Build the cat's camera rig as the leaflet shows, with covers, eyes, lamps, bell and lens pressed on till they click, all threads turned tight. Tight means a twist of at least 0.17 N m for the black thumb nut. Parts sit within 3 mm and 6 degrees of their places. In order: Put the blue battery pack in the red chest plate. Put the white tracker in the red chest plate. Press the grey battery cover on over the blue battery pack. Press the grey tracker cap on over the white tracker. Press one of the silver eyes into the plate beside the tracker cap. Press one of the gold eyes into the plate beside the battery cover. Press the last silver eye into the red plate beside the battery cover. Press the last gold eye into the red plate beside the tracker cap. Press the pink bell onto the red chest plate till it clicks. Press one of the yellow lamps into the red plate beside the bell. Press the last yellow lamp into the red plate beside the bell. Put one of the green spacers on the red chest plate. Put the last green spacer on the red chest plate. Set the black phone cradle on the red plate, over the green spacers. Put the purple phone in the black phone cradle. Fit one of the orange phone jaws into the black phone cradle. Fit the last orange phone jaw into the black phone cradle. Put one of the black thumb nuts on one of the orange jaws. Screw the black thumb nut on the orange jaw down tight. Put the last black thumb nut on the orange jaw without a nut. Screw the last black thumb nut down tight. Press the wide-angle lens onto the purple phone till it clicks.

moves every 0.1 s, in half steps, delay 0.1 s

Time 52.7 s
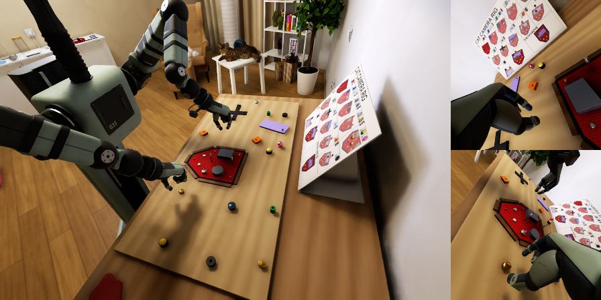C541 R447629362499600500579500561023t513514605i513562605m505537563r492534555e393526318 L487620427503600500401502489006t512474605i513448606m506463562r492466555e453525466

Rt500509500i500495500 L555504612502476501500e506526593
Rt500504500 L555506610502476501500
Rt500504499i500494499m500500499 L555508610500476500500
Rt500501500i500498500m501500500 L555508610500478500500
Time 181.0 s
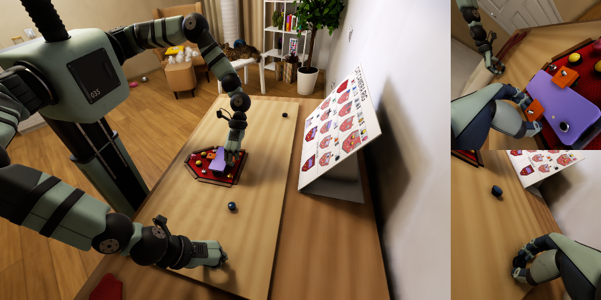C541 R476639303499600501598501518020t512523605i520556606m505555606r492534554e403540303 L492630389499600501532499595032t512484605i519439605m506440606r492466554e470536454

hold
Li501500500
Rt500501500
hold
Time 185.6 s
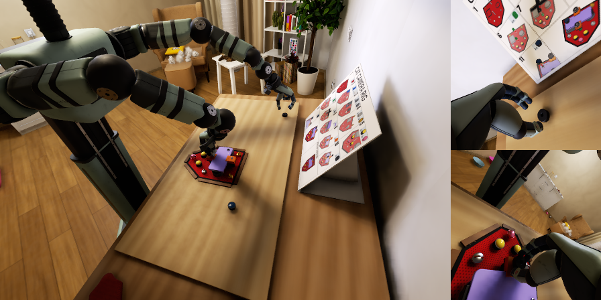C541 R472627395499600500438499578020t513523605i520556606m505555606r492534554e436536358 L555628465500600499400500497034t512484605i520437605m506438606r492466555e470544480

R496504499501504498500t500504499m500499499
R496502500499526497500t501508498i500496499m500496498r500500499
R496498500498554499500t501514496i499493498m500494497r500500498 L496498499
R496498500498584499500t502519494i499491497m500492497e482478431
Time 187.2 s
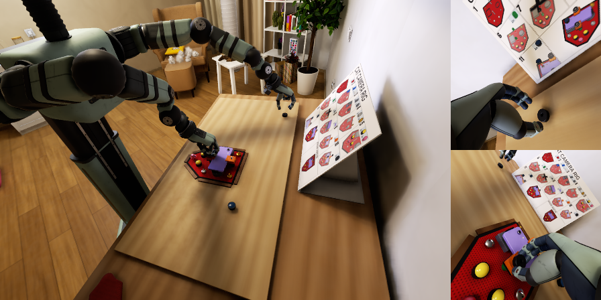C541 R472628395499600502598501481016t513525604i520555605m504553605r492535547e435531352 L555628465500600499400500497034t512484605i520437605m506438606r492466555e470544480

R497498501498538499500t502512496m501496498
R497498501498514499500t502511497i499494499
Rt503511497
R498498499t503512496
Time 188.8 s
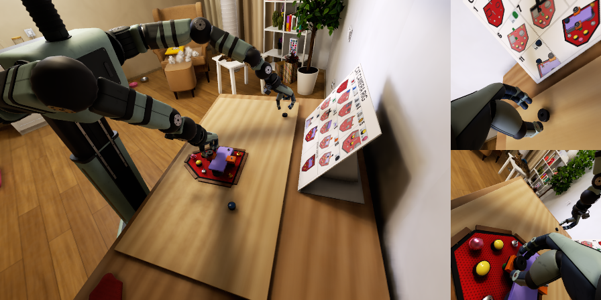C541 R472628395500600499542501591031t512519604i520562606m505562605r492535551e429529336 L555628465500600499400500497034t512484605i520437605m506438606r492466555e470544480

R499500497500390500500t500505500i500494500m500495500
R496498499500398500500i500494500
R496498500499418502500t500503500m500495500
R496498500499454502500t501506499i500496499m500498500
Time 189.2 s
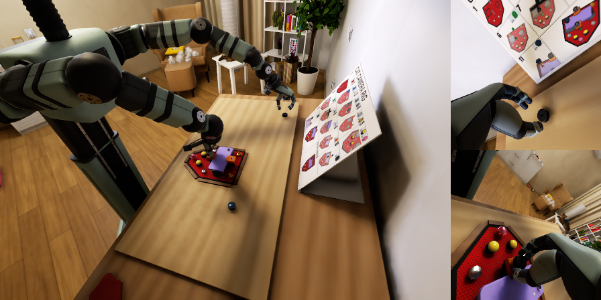C541 R472628395501600499465501594021t512523604i520557606m505557605r492534555e434532348 L555629465500600499400500497034t512484605i520437605m506438606r492466555e470544480

R494498498500506500500t501514496i499493498m500495498r500500498
R494500498500552500500t501515495i499493497
R494498498500586500500i499492498m500494498r500500497
R496498500500604500500t503512497e473486427
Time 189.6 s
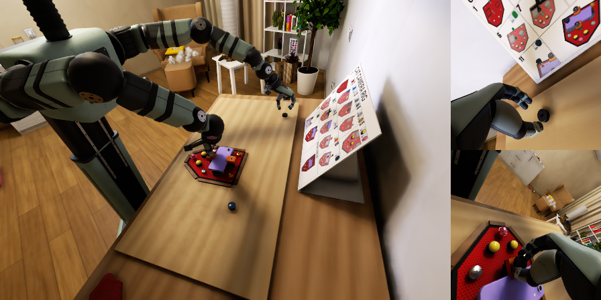C541 R472628395500600499479501598017t511525604i520555605m505555604r492534554e434532349 L555628465500600499400500497034t512484605i520437605m506438606r492466555e470544480

R496498500502608501500t503513496r500500498
R496496500502610501500t504514496i498492498r500500498
R496498500500610500500t504514496r500500498
R496498500500608500500t504511497i499494498m500496498r500500498e502500505
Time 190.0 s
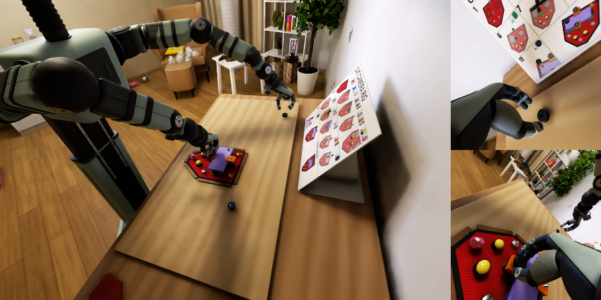C541 R472628395499600500558501582017t511525604i520555605m505555605r492534551e429529336 L555628465500600499400500497034t512484605i520437605m506438606r492466555e470544480

R496498500500602500500t504509498m500496499r500500498
R496498500500596500500t503508498i499495499m500497499r500501498
R497498501498594499500t503507499e529516574
R497498501498592499500
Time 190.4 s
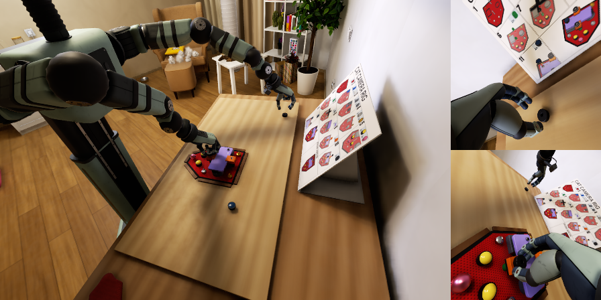C541 R472628395499600501598501519018t512525604i521555606m506556605r492534548e431529341 L555628465500600499400500497034t512484605i520437605m506438606r492466555e470544480

R497498501500584500500r500501499
R498498499500570500500t502505499i499496499m500498500
R498498499498532499500t501503500i500498500m500499500
R498498499498482499500t500501500i500501500m500501500r500499501
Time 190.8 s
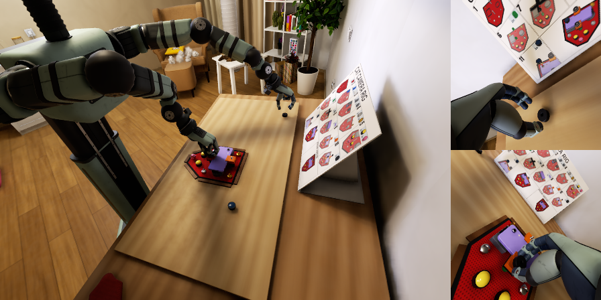C541 R472628395500600502594501465019t512524605i520555606m506556605r492535547e436534358 L555628465500600499400500497034t512484605i520437605m506438606r492466555e470544480

R496498499500442500500t501500500
R496500499500420500500i500501500m500501500
R497500497500410500500t500499500i500502500m500501500
R499498497501406498500t499498500i500502500m500502500e470492417
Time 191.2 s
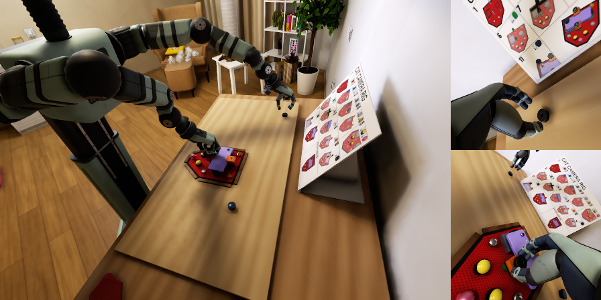C541 R471628395499600501600501510021t513523605i520556606m506557605r492534548e434531349 L555628465500600499400500497034t512484605i520437605m506438606r492466555e470544480

R498496499501404498500t499494500i500506500m500505500
R498498499501398498500t500495500i500504500m500503500r500500503
R500498500503392499500r500499505e494508483
R498498499502390501500i500500499
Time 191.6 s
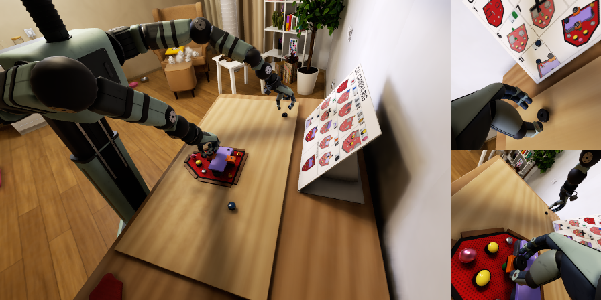C541 R472628395500600500567501575030t512518605i520561606m506561605r492534550e429529336 L555628465500600499400500497034t512484605i520437605m506438606r492466555e470544480

R499500497500390500500t500504499i500496499m500499500r500500504
R498500499500390500500t500506500i500494500m500495500
R498500499500394500500t500506500
R496498499500410500500t500501500i500498500m500498500
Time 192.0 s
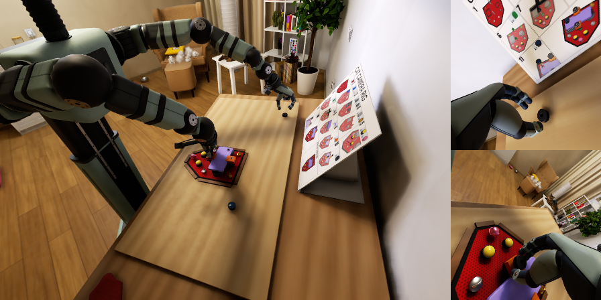C541 R472628395500600499489501599023t512522605i520557605m506558605r492534555e432530342 L555628465500600499400500497034t512484605i520437605m506438606r492466555e470544480

R496498500500434500500t501508498i499496499m500496499
R496498499500484500500t501514496i499493498m499494498r500500497
R494498498500536500500t501517494i498491497m499492497
R494498498500576500500t501516495m500494498e482488437
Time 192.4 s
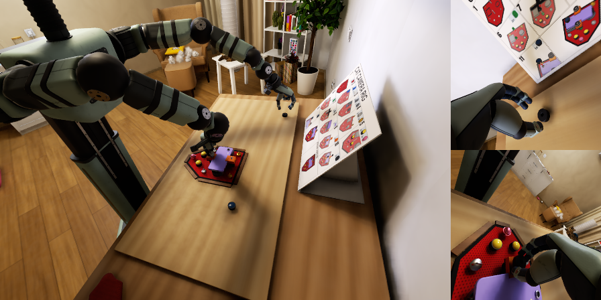C541 R472628395500600499460501592017t513525604i520556605m505554605r492534553e435533352 L555629465500600499400500497034t512484605i520437605m506438606r492466555e470544480

R494498498500598500500t503514496r500500498
R496496500502606501500i499492498r500500498
R496498500502610501500t504512496i499493498m500495498r500500498
R497498501500610500500t504511497m500496499r500500498e487502469
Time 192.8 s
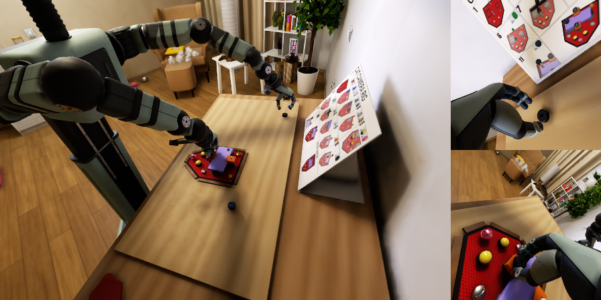C541 R472628395499600500532500595017t511525604i520555605m505554605r492534551e430530338 L555628465500600499400500497034t512484605i520437605m506438606r492466555e470544480

R497496501500608500500t504509498i500495499m500497499r500500498
R497496501500604500500r500501498
R497498503500598500500t503508498
R497500503500594500500t503507498i499496499m499498499
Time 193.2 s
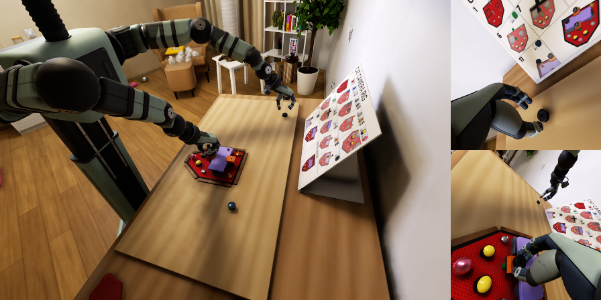C541 R472628395499600500590501543017t512525604i521555605m506554605r492535548e430529336 L555628465500600499400500497034t512484605i520437605m506438606r492466555e470544480

R497498503500592500500t503506499r499501499e530524581
R497498501500588500500t503504499i499497499m500499499r500501500
R499498502498578499500t503505499m500499500r500500501
R497498501498560499500t503506499
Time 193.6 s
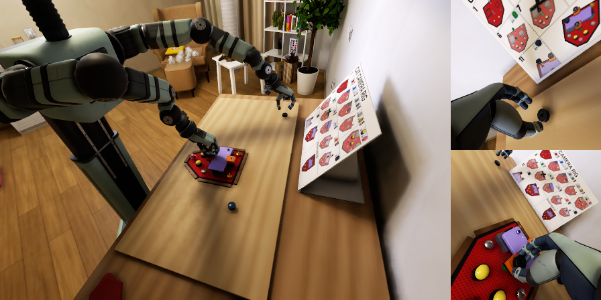C541 R472628395499600502598501478018t512524604i520555605m505554604r492536548e435533352 L555628465500600499400500497034t512484605i520437605m506438606r492466555e470544480

R497498501498532499500t503508498i499496499m500498500
Rt503509498r500501499
R498498499500502500500t503508498m500497499
Rt503507498m500498499
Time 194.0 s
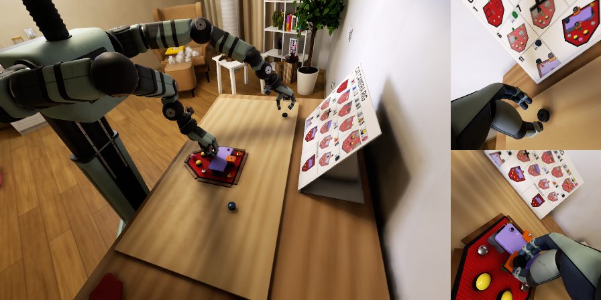C541 R472628395500600501591501458018t512525604i520556605m505554605r492536548e437536361 L555628465500600499400500497034t512484605i520437605m506438606r492466555e470544480

R497498501500492500500t502505499i500497499
R497498501500468500500t501501500i500499500m500499500
R498498499501444498500t500499500i500501500m500501500r500499501
R496498499501426498500
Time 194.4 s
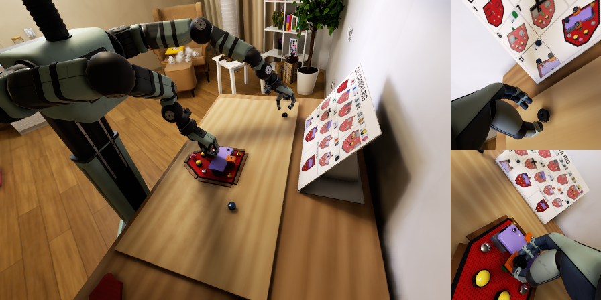C541 R472628395499600501597501474019t512524605i520556605m505554605r492536548e436535358 L555628465500600499400500497034t512484605i520437605m506438606r492466555e470544480

R496498500500414500500t500499500i500501500m500502500e473484405
R496498500500408500500t500499500i500501500m500502500
R497498501502406501500t500496500i500504500m500504500
R498498499502402501500m500505500
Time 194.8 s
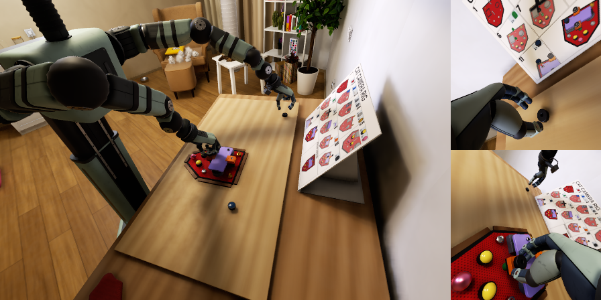C541 R471628395499600500593501537022t512522604i520558605m505557605r492535548e431531340 L555628465500600499400500497034t512484605i520437605m506438606r492466555e470544480

R498498499501394498500t500496500i500502500m500504500r500500501
R498498499501388498500m500501500r500499504
R499500497500384500500t501499500r500499505e515512527
R499500497500384500500t501504500i500497500m500498500r500499506
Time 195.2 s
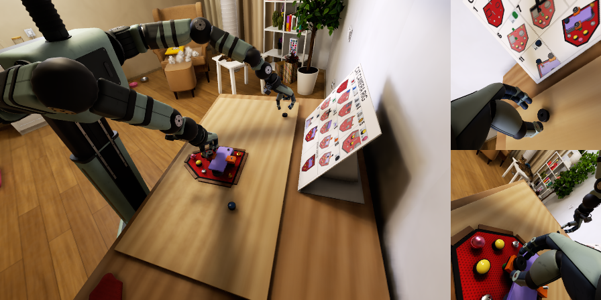C541 R472628395500600499537501593030t512518604i520561605m505561605r492535551e429529336 L555628465500600499400500497034t512484605i520437605m506438606r492466555e470544480

R498500499500386500500t501506500i500495500m500495500
R496500500499396502500i500495500
R496498500499416502500t500501500i500498500m500498500
R496498499500450500500t501511497i499495498m500496498r500500499
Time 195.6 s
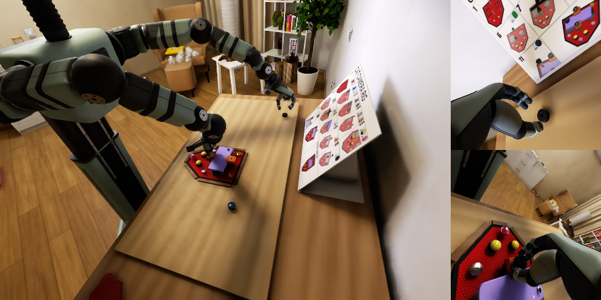C541 R472628395500600499458501591021t513523605i520556605m505556605r492534556e435533350 L555629465500600499400500497034t512484605i520437605m506438606r492466555e470544480

R496500499500506500500t502523491i498489496m500491496r500500497
R494498498500556500500t503528488i498486495m500488495
R494498498502590501500t503524490i498488496m500491496
R494498500502606501500t504522491i498487496r500500498e472488418
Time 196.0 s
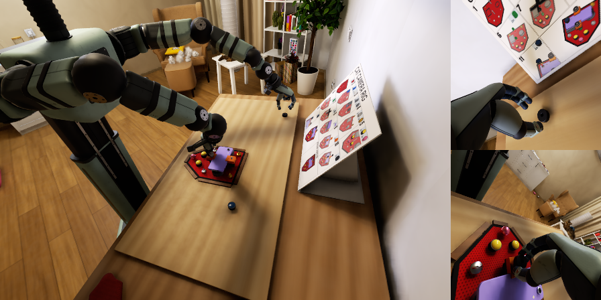C541 R472628395500600499471501596016t512526603i520555605m505554604r492534553e435533350 L555629465500600499400500497034t512484605i520437605m506438606r492466555e470544480

R495496502500612500500t504521492i498488497m500491497r500500498
R495496502500614500500t504518493i499490497m500493497r500500498
R495496502500616500500t504515495i499492498m500495498r500500498e487504469
R497496503502612501500t503512497i499494499m500496499r500500498
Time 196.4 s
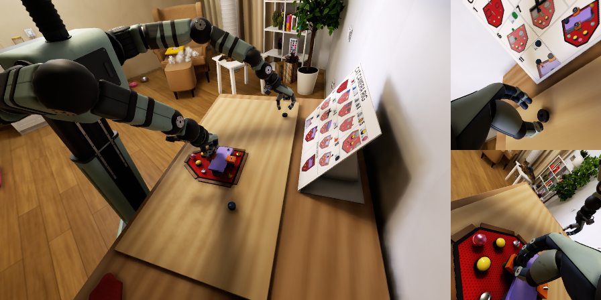C541 R472628395499600500553501585016t512526604i520555605m505554604r492534551e429530335 L555628465500600499400500497034t512484605i520437605m506438606r492466555e470544480

R497498501502604501500t503510498i499495499m500497500r500500498
R497498501500598500500t503508498i500496499m500498500r500501498
R497498501498594499500t503506499i500497499m500499500
R497498501498592499500t503504499e531524585
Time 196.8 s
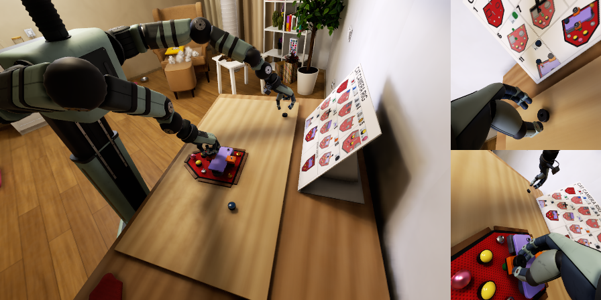C541 R471628395499600501597501523017t512525604i520556605m505555605r492535548e431530339 L555628465500600499400500497034t512484605i520437605m506438606r492466555e470544480

R499498502500586500500t502502499i499498499m500500499r500501500
R497498501501576498500r500500501
R497498501499544497500t501502500i500499500m499500500
R497496501498490499500t500501500i501500500m500500501r500499500
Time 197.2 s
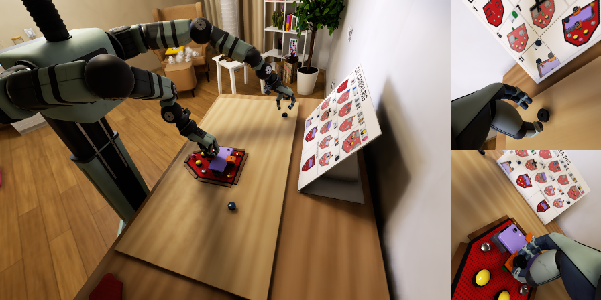C541 R471628395500600502594501466019t512524604i520556605m505556604r492535549e436535357 L555629465500600499400500497034t512484605i520437605m506438606r492466555e470544480

R498498499500448500500r500500499
R497498497500426500500t501500500i500501500m501500500
R497498497501416498500t500499500i500502500m500501500
R498498499501410498500m500502500e470490417
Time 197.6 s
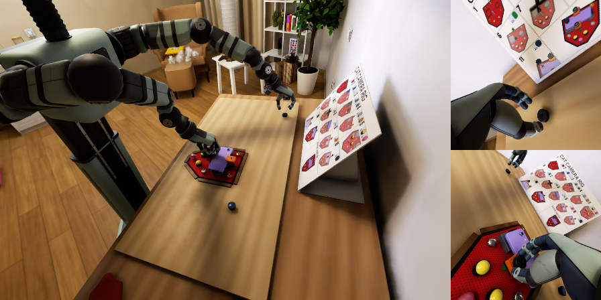C541 R472628395499600501600501506021t513523605i521557605m505556605r492535548e434532348 L555628465500600499400500497034t512484605i520437605m506438606r492466555e470544480

R497498501500406500500t500495500i500504500m500505500
R498496499500402500500t500496500i500503500
R498498499501394498500t500496500m500502500r500499502e490506477
R498500499503386499500r500499505
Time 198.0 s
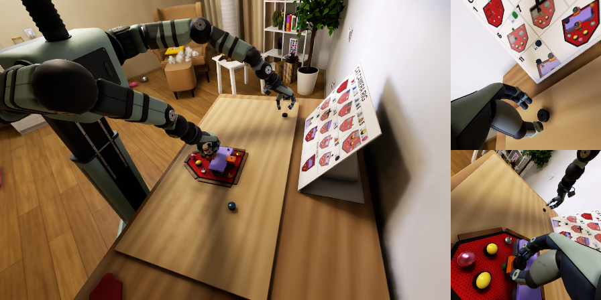C541 R472628395499600499571501570029t513519605i521560605m505561605r492535548e429530335 L555628465500600499400500497034t512484605i520437605m506438606r492466555e470544480

R499500497502384501500t500499500i499500500
R499500497500386500500t500505500i499497500m500497500r500500506
R498500499500388500500t500506500i499495500m500495500
R496500500499396502500m500495500
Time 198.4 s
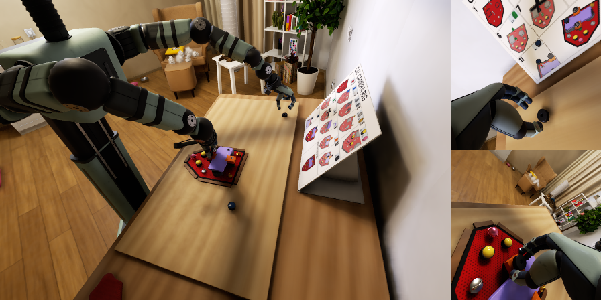C541 R472628395500600500492500600026t513520605i520559605m505559605r492534554e432531341 L555628465500600499400500497034t512484605i520437605m506438606r492466555e470544480

R496500499499416502500i500499500m500499500
R496498499500456500500t501515495i499493498m500494497r500500498
R494498498500512500500t503526490i499488496m499489495
R494498498500560500500t503526489i499487496m499489495r500500497
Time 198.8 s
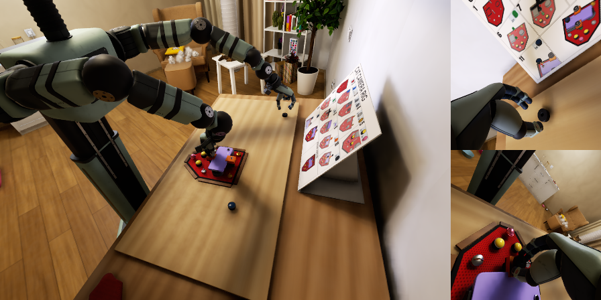C541 R472628395500600499447501585017t513525604i519556605m505554604r492534555e436535355 L555629465500600499400500497034t512484605i520437605m506438606r492466555e470544480

R494498498500592500500t503524490e476486420
R494496500500608500500t504521492i498489497m500491497r500500498
R495496502500614500500t504518493i498490497m500492497r500500498
R495496502500616500500t504515495i499492498m500494498r500500498
